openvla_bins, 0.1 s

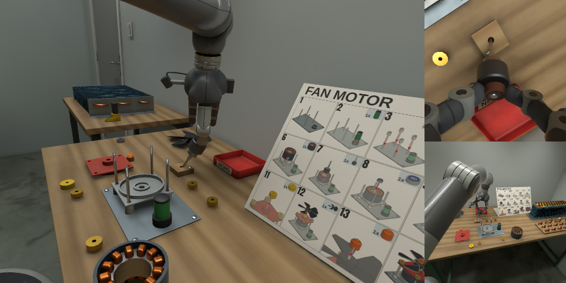R -26 -17 636, -8 85 51, -2 -52 86, 20, tips 0 -24 175, 30 95 176, 0 20 177, -30 93 177. Camera 1111, 5 -94 -33

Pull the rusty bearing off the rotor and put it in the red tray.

128 128 129 121 139 134 9 128 127 129 128 127 129 128 131 130 128 128 128
